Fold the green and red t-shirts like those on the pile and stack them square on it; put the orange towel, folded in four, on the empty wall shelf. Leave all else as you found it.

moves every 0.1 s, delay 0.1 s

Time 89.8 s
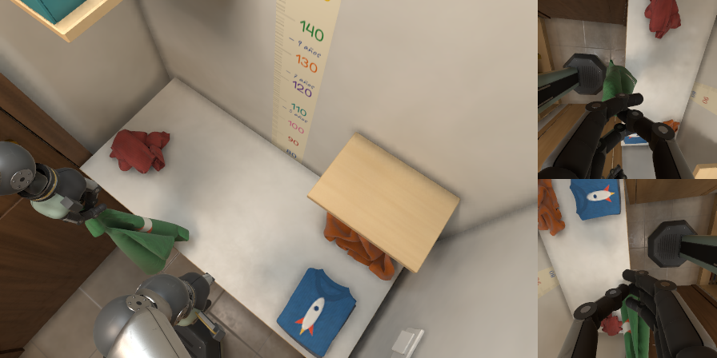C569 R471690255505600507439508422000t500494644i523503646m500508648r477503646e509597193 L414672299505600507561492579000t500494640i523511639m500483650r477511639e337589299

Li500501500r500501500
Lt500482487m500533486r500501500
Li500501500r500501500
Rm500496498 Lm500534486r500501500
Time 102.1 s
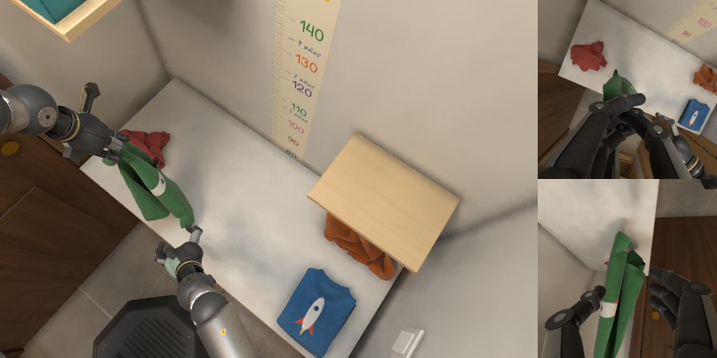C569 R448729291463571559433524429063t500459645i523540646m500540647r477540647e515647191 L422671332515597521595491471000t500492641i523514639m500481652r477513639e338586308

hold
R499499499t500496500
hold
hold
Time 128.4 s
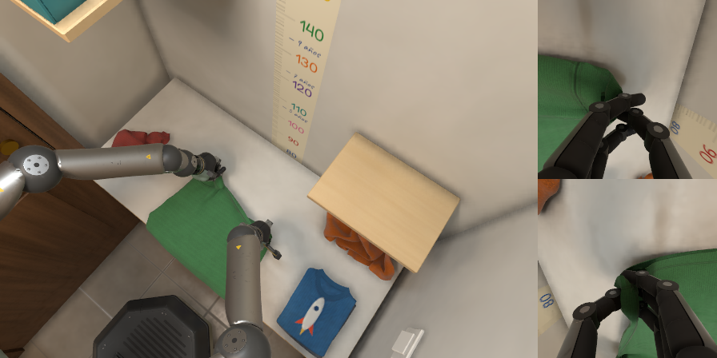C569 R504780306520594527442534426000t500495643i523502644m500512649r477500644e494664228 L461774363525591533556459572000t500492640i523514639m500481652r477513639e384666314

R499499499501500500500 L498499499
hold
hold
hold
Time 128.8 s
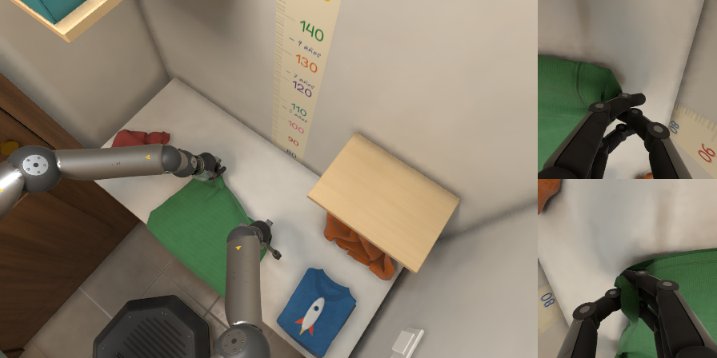C569 R504780306520594527442534426000t500495643i523501643m500512649r477500644e494664228 L461774363526591533556458571000t500491640i523514639m500481652r477513639e384666314

hold
hold
hold
hold
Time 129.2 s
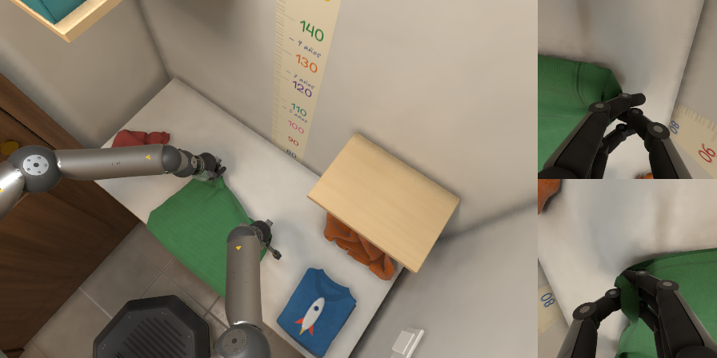C569 R504780306520594528442534426000t500495643i523501643m500512649r477500644e494664228 L461774363526591533556458571000t500492640i523514639m500481652r477513639e384666314

hold
hold
hold
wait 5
R497495498 L496493498
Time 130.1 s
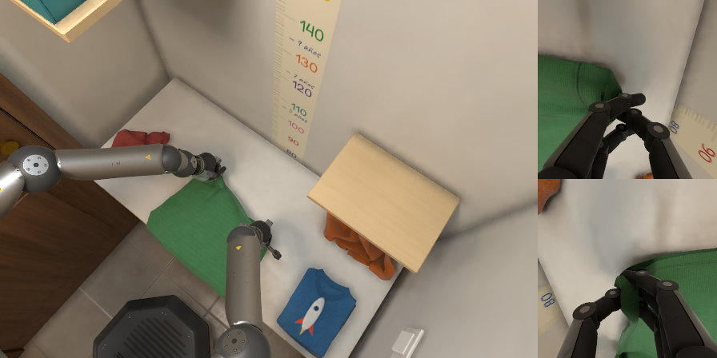C569 R504780306520594528442534426000t500495643i523501643m500512649r477500644e494664228 L461774363526591533556458571000t500491640i523514639m500481652r477513639e384666314

R494491498 L493487497500500501500
R491486497 L489480496499500501500
R489482496499500500500 L487476495498500501500
R488480497 L486474495
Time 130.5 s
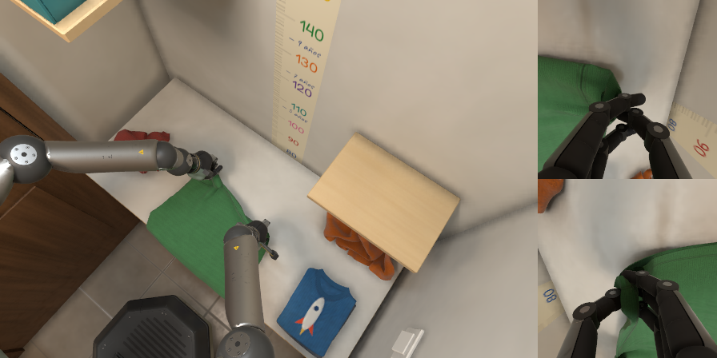C569 R501776306520594527442534426000t500495643i523501643m500512649r477500644e495662227 L458768362525591533556459572000t500492640i523514639m500481652r477513639e380661318

R487480497499500501500 L486474495499500501500
R488481496 L486475495498500502500
R488482496 L487475495
R489482496499500500500 L487474495498500501500
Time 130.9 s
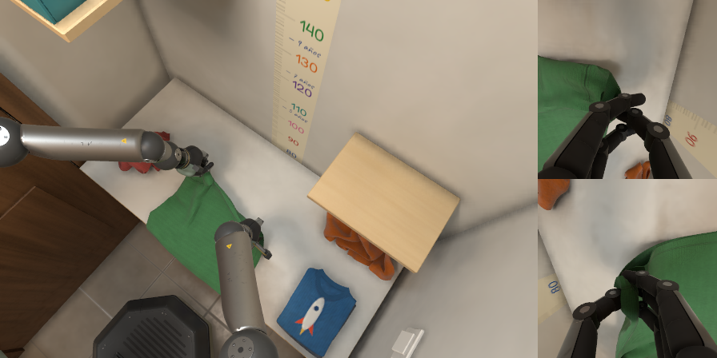C569 R496768304519594526442533425000t500495643i523501643m500512649r477500644e497656227 L452757360523592530557462573000t500491640i523514639m500481652r477513639e373652323

R488481496 L486473495498500501500
R487480497499500501500 L486475495
R488482496 L487476495499500502500
R491485497e499490502 L490479496
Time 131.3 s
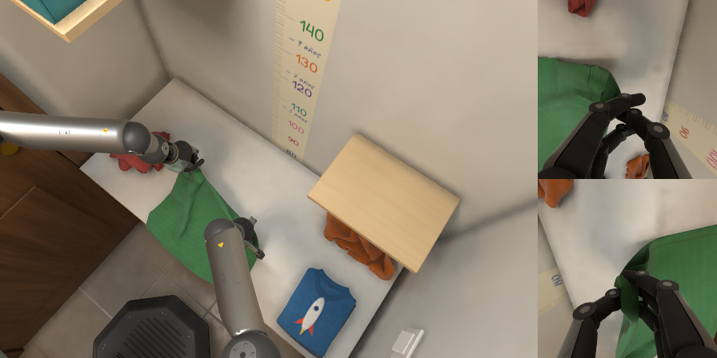C569 R491760303519595525442531425000t500495643i523501643m500512649r477500644e498652226 L446746358522593529558464573000t500491640i523514639m500481652r477513639e366645326

R493489498e498492503 L493485497499500501500
L495493498
R499498499
L500499499
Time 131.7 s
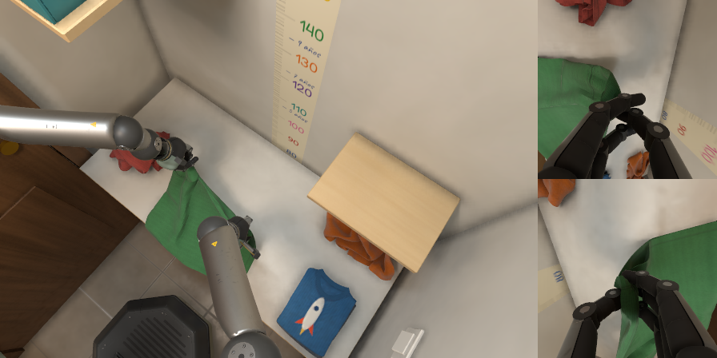C569 R489757303519595525442531425000t500495643i523501643m500512649r477500644e498648226 L444741357521594527558466574000t500492640i523514639m500481652r477513639e362640327

hold
hold
hold
hold
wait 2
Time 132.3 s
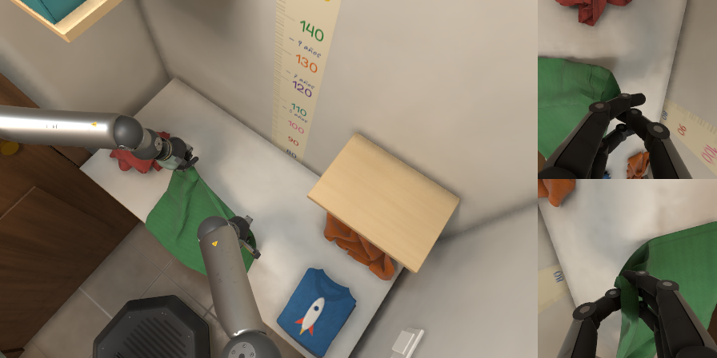C569 R489757303519595525442531425000t500495643i523501643m500512649r477500644e498648226 L444741357521594527558466574000t500491640i523514639m500481652r477513639e362640327

R499493497 L499492496499500500500
R499486494499500501500 L497484492499500501500
R498479491498500501500 L495476487499500502500
R498474488498500501500 L494471484498500502500
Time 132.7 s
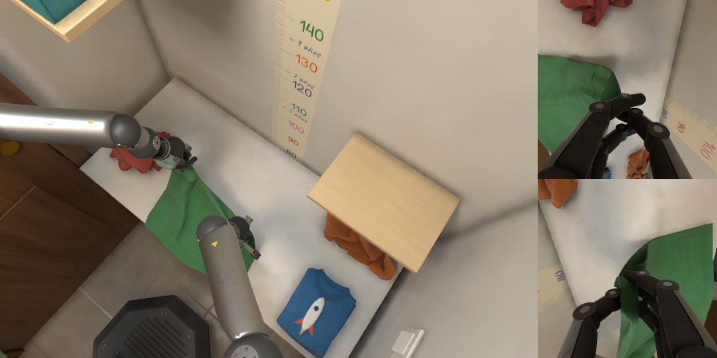C569 R488753302518595524441530425000t500495643i523502643m500512649r477500644e499646225 L443737355520594526559467574000t500492640i523514639m500481652r477513639e362638327

R497472487498500502500 L493468483498500502500e497480498
R497474487 L492470482498500502500e497482498
R496475487498500501500 L492471481497500502500e496484498
R495475486498500501500 L492471481497500502500e496484498
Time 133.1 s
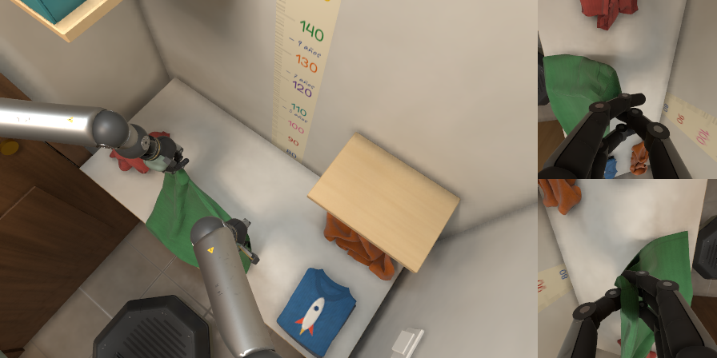C569 R487741296516596522441527424000t500495643i523502643m500512649r477500644e502640221 L440724348518596523559471575000t500491640i523514639m500481652r477513639e359630327

R494476485498500502500 L490473481498500502500e496486498
R494477485498500502500 L490475480498500502500e495487498
R494479484498500501500 L490476479497500502500e496486497
R493479484498500501500 L489476479497500502500e497481495
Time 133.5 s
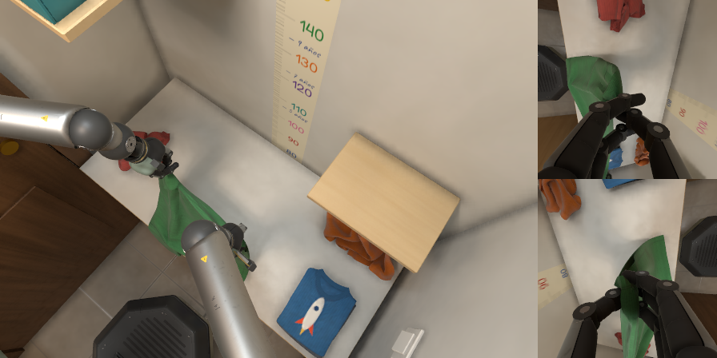C569 R485731290514597519440523423000t500495643i523501643m500512649r477500644e504633216 L436713339515597520560475576000t500491640i523514639m500481652r477513639e355623327

R492480484497500502500 L488478479497500502500e497476493
R492481484 L488479479498500503500
R492483483498500501500 L488480479498500502500e497480493
R491483483498500501500e501487493 L487481478497500502500e496480492
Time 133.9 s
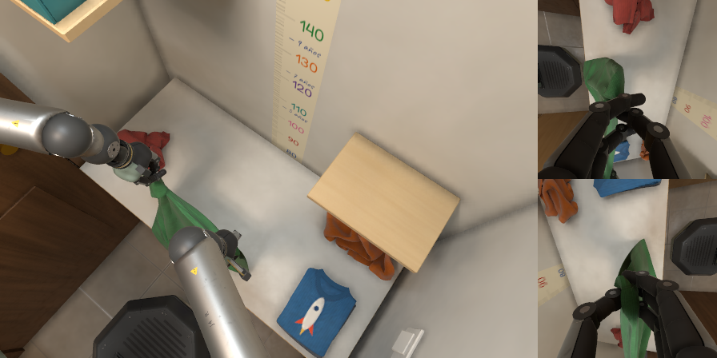C569 R482723283512598516440520423000t500495643i523501643m500512649r477500644e506628212 L432703330512598517561479577000t500492640i523514639m500481652r477513639e352614324

R489484482498500502500e499482493 L486482477497500502500e494485494
R489484480497500502500e498480493 L485483476497500502500e494484493
R487484479497500502500e499484492 L483483474497500503500e494480491
R485484476497500502500e500487491 L481482470497500503500e492483492
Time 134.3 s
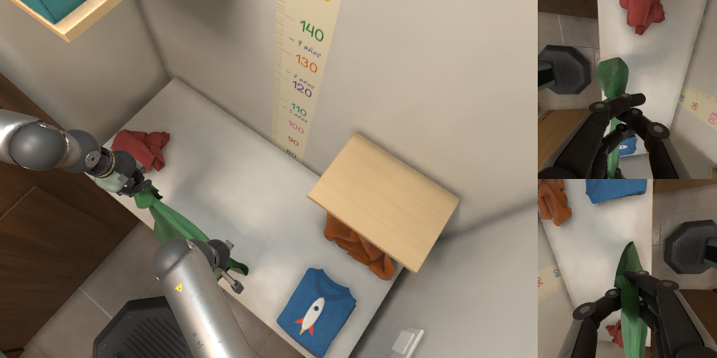C569 R477716275509599513439516422000t500495643i523501643m500512649r477500644e506620208 L426696320510599512561484578000t500491640i523514639m500481652r477513639e349605321

R485486475497500502500e498483490 L480484470497500503500e490486493
R485487474497500503500e497481490 L480485470497500503500e490481489
R484488476497500503500 L481487472497500502500e491483490
R485490478496500502500 L483489475497500502500
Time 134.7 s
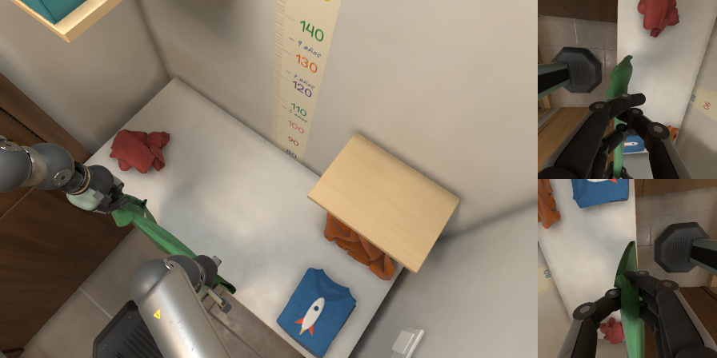C569 R470710264506599509439510422000t500495643i523502643m500512649r477500644e505613203 L417689307506599509561490578000t500492640i523514639m500481652r477513639e344597317

R488494482496500502500 L486493480497500502500
R491498487497500502500 L489498486497500502500
R492506490 L492506489497500502500
R493514491499500501500 L493514490498500502500
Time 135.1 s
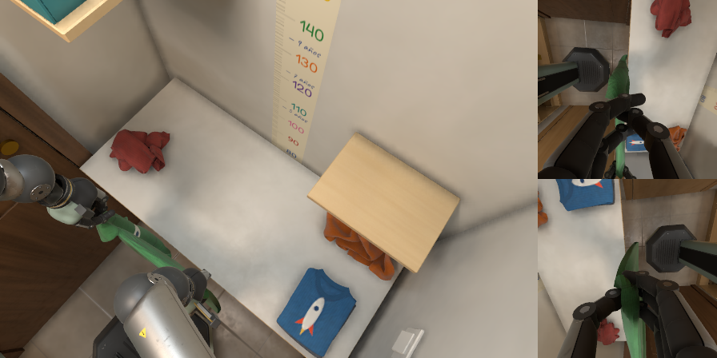C569 R465709257503600504439505421000t500495643i523501643m500512649r477500644e506611200 L412687299503600504561494579000t500492640i523514639m500481652r477513639e340595315

R493523491499500502500 L493523491499500501500
R493531491499500502500 L493530491499500501500
R494536493499500501500 L494535492498500501500e511517509
R495539494 L495539493e513524512
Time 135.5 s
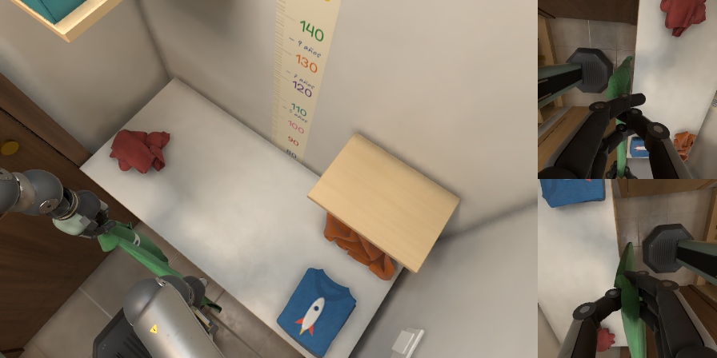C569 R463720254501600502438502421000t500495643i523501643m500512649r477500644e507617203 L409699296501600502561497579000t500491640i523514639m500481652r477513639e343599318

R496539495499500501500 L496539495499500501500
R496539496 L496539496
R498536498499500500500 L498535497499500500500
R498533498 L499533498
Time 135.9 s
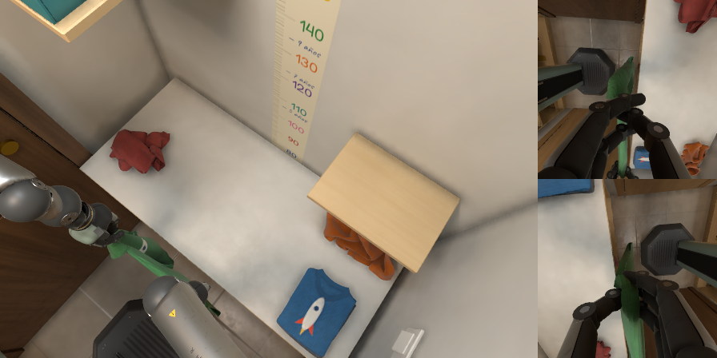C569 R461738252500600501439500421000t500495643i523501643m500512649r477500644e508628208 L407716294500600501562500579000t500492640i523514639m500481652r477513639e349610323

R498532499 L499531499
R499531499 L499531499
R499530499 L499531499e511519503
R499531500 L499531499
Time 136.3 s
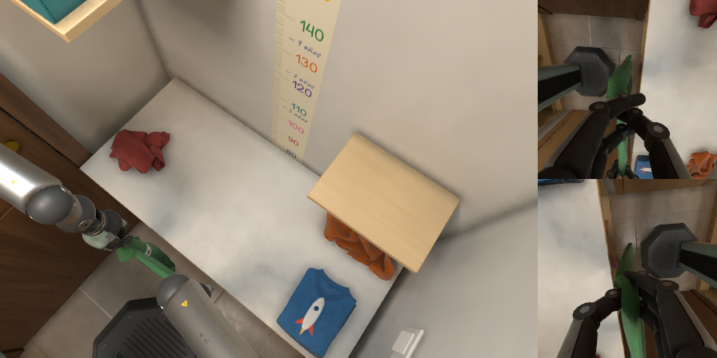C569 R461752252500600500439500421000t500495643i523501643m500512649r477500644e508639212 L407731294499600500562500579000t500491640i523514639m500481652r477513639e353620326

R500532500 L500531499
R500531500 L500531499
R500531500 L500531500
R500532500 L500531500e505528503
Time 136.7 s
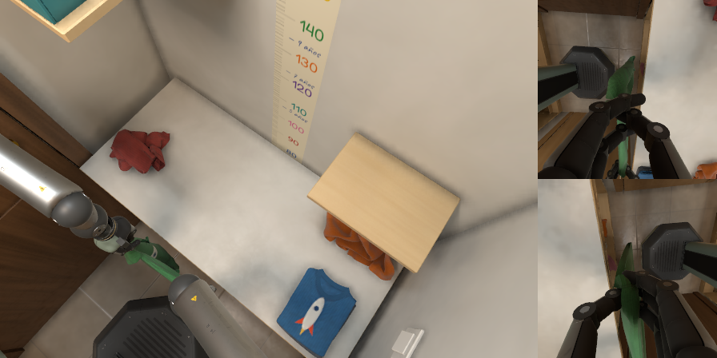C569 R461767253500600500439500421000t500495643i523501643m500512649r477500644e506649214 L407745294499600500562500579000t500491640i523514639m500481652r477513639e358629327

R500532500 L500532501e502534503
R500530501 L500530501
R500524501e498525495 L500524500
R500517500 L501517500
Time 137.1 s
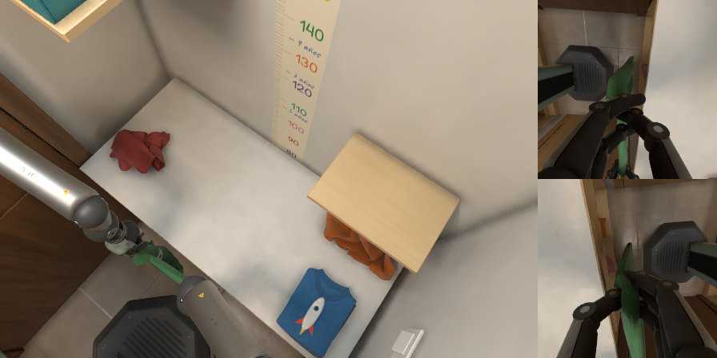C569 R462781253500600500439500421000t500495643i523501643m500512649r477500644e504659216 L408759295499600500562500579000t500492640i523514639m500481652r477513639e359642328

R500508499 L501508499
hold
hold
hold
hold
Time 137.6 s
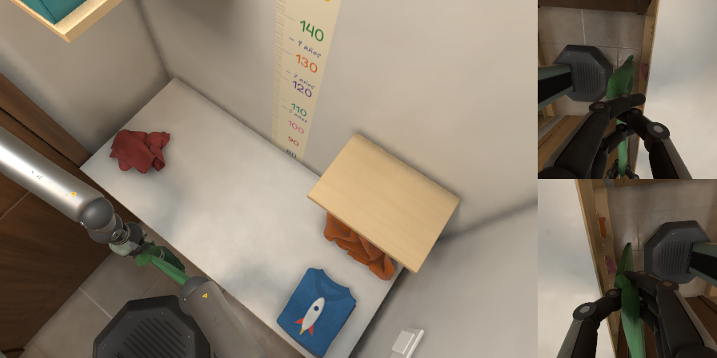C569 R462784253500600500439500421000t500495643i523501643m500512649r477500644e504664215 L408763295500600500562500579000t500491640i523514639m500481652r477513639e360645328

hold
L499499499
hold
hold
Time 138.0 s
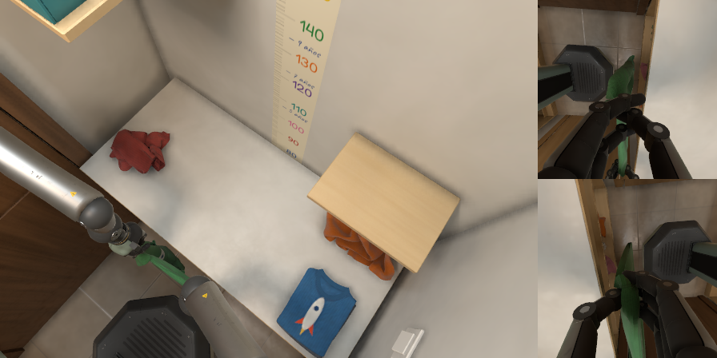C569 R462784253500600500439500421000t500495643i523501643m500512649r477500644e504664215 L408763295500600500562500579000t500492640i523514639m500481652r477513639e360645328

hold
hold
hold
hold
R500500500 L501499501500497500500
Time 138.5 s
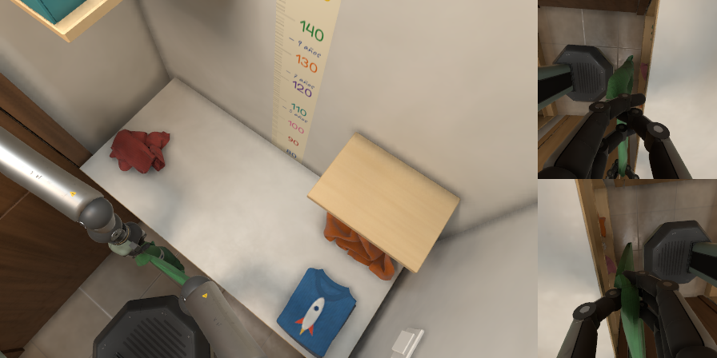C569 R462784253500600500439500421000t500495643i523501643m500512649r477500644e504664215 L408763295500600500562500579000t500491640i523514639m500481652r477513639e360645328

R500501500 L502500502500495500500
R501501501 L503501504500492500500
R501501502 L505502506500490500500
R502501502 L506503508500489500500
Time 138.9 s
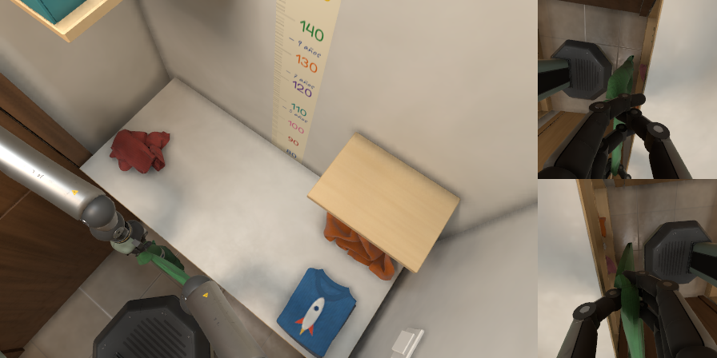C569 R462785254500600500439500421000t500495643i523501643m500512649r477500644e503665215 L409763297500600500554500584000t500491640i523514639m500481652r477513639e360646328

R502501502 L507503508500489500500
R502501503 L507504509500490500500
R502500503 L508505509500492500500
R503500503 L509507510500494499500
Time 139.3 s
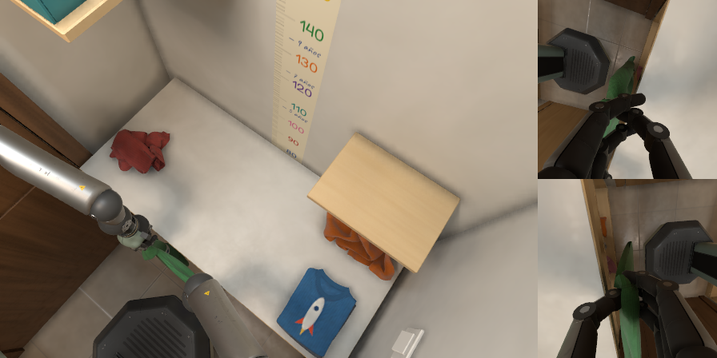C569 R463786255500600500439500421000t500495643i523501643m500512649r477500644e503665215 L412765301499600500541500591000t500492640i523514639m500481652r477513639e361648328

R503500503 L511509511500496499500
R503500503 L512511513500496500500
R504500502 L512512513500496500500
R504500502 L512513512501497500500
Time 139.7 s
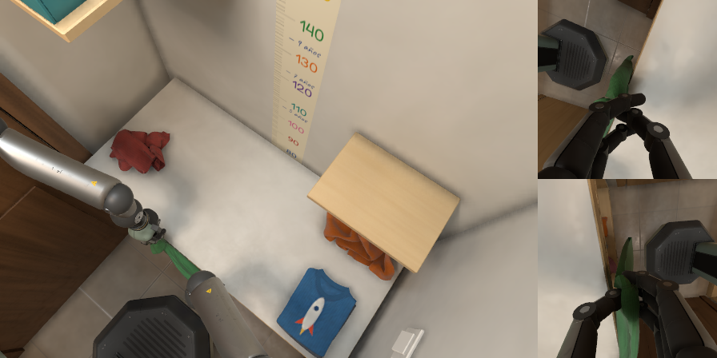C569 R465786257500600500439500421000t500495643i523501643m500512649r477500644e503665216 L418770306500600500534500594000t500491640i523514639m500481652r477513639e363651327

R504499503 L512513511501497499500
R504499503 L511514510501498498500e512509495
R504500502 L511515511503500498500e510509495
R503500502 L511516511504500498500e506516495
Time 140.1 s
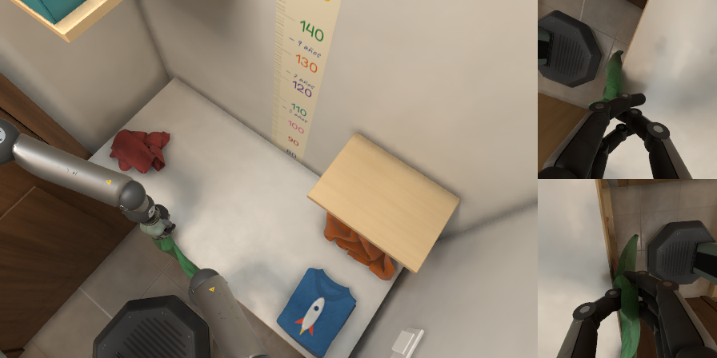C569 R467786258500600500439500421000t500495643i523501643m500512649r477500644e503665216 L423776312501600501531498595000t500491640i523514639m500481652r477513639e367655325

R503499502 L510516509503500497500e501521496
R504499503 L510513510503500497500
R505499503 L510509512503500497500
R505500504501500500500 L511505512503501498500
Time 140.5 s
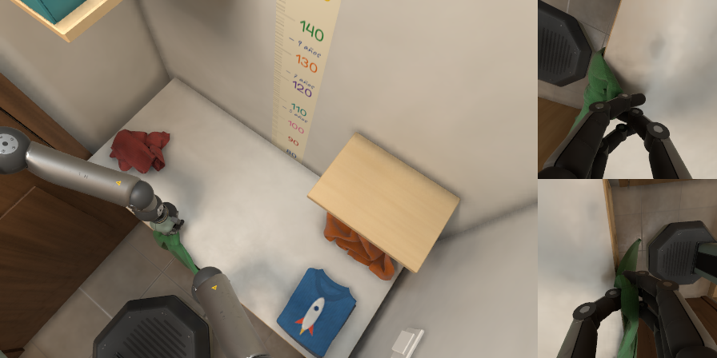C569 R469786260500600500439500421000t500495643i523501643m500512649r477500644e503665216 L428783317504600506531493595000t500491640i523514639m500481652r477513639e369662323

R505500505502500499500 L511502512503502498500
R507499507503500498500 L512500512503503498500
R508499509503500498500 L512500513503503498500
R509499510503500498500 L512500514503503498500
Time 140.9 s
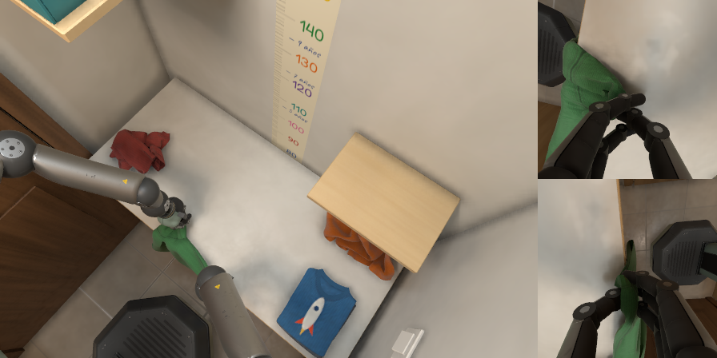C569 R472786263502600503439504421000t500495643i523501643m500512649r477500644e503665216 L433784323507599510534488593000t500491640i523514639m500481652r477513639e371663322

R509499511503500498500 L512501514503503498500
R511499513502500498500 L512500515503503498500
R512499514502500498500 L513500515503503499500
R513499516503500498500 L514500516504503499500
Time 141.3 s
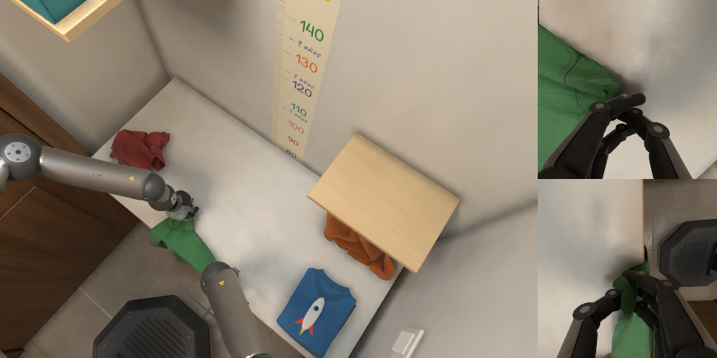C569 R477786268504600507439508421000t500495643i523501643m500512649r477500644e503664216 L439785329510599513538484591000t500491640i523514639m500481652r477513639e374664320

R514499517503500498500e495498507 L513500516504503498500e508510494
R515499518503501498500 L513499516503503498500e506510494
R515499519503500498500 L513499517503503498500
R516500520502500498500 L514499517503503498500
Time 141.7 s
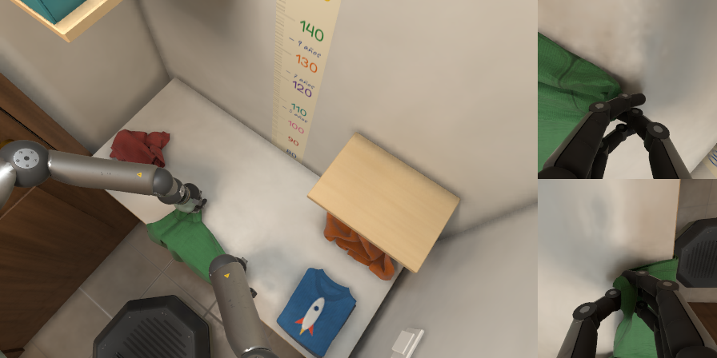C569 R483786276507599511439513422000t500495643i523501643m500512649r477500644e501664219 L445785337513598517542479588000t500491640i523514639m500481652r477513639e378667318

R517499520502500498500 L514500517503503498500
R514499517502500498500 L511499514
R510499512502500498500 L508499510502501499500
R504499505 L503498505502501499500
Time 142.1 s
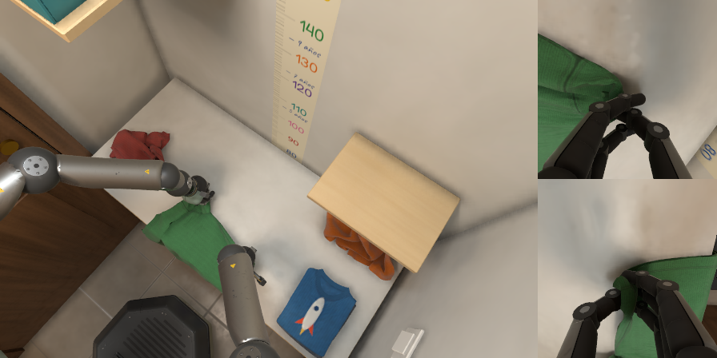C569 R490786285510599513439517422000t500495643i523501643m500512649r477500644e499664222 L451785344515597520544475586000t500490640i523514639m500481652r477513639e382668315

R501499501
hold
L499499499
L499499499500500500500
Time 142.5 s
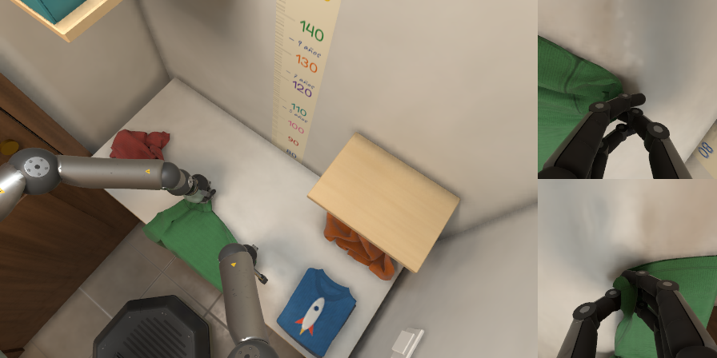C569 R491786286511598514440518422000t500495643i523501643m500512649r477500644e499665222 L452785345516596521545474585000t500491640i523514639m500481652r477513639e383669314

hold
hold
hold
hold
hold
